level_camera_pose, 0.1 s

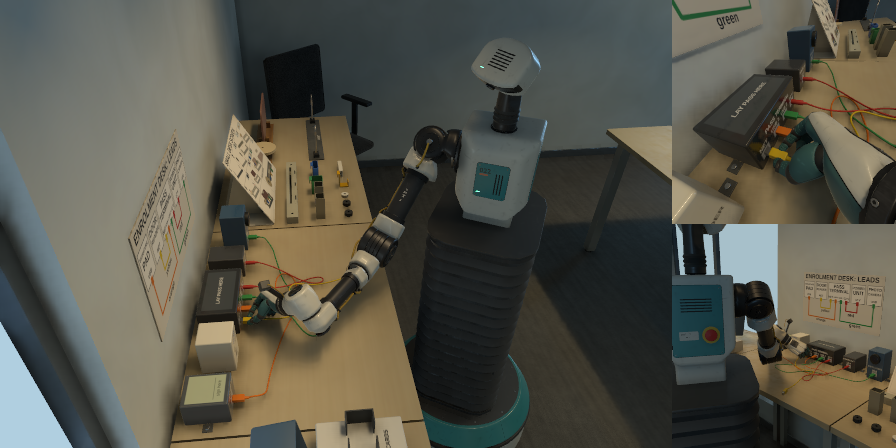R -254 1014 985, -67 73 -14, -16 4 99, 2, tips 15 35 124, 16 59 125, 6 45 63, -10 43 56, -22 42 51. Base. Camera 1048, -1 58 82, 100 1 0
R436754496433573486484504599002t500500500i500500500m500500500r500500500l500500500 B500500500

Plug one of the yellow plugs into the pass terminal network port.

R435754496433573486484504599000t505526489i505474488
